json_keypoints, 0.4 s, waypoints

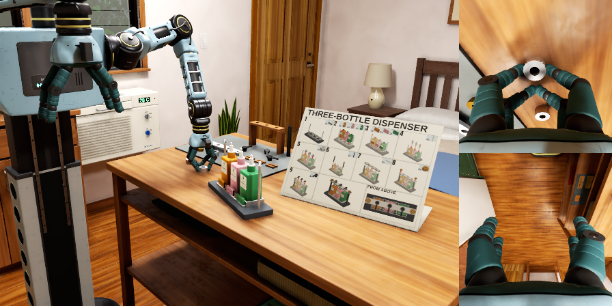R 555 -125 383, 0 0 -100, 0 100 0, 112, tips 19 -66 131, 19 66 131, -19 66 131, -19 -66 131. L 145 480 16, 0 0 -100, -35 -94 0, 24, tips 19 19 130, 19 -21 131, -19 -5 126, -19 6 126. Base. Camera 1315 -444 548, -70 64 -31, 67 74 1
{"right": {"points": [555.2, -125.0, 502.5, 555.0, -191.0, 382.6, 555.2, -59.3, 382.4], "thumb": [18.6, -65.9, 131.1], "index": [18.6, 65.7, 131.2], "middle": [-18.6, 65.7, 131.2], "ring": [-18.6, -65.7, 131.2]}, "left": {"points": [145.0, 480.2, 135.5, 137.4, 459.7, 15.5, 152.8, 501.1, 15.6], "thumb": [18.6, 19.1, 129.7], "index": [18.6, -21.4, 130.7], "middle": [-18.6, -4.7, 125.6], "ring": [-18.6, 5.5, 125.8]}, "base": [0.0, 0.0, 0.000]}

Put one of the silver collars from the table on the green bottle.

{"right": {"points": [555.6, -124.6, 502.4, 555.6, -190.5, 382.4, 555.8, -58.8, 382.3]}, "left": {"points": [149.2, 477.8, 165.9, 144.3, 464.5, 45.8, 154.7, 492.1, 46.0], "thumb": [18.6, -1.9, 120.7], "index": [18.6, 13.7, 112.7], "middle": [-18.6, 12.3, 115.6], "ring": [-18.6, -11.4, 115.8]}, "base": [-0.3, -0.4, 0.000]}
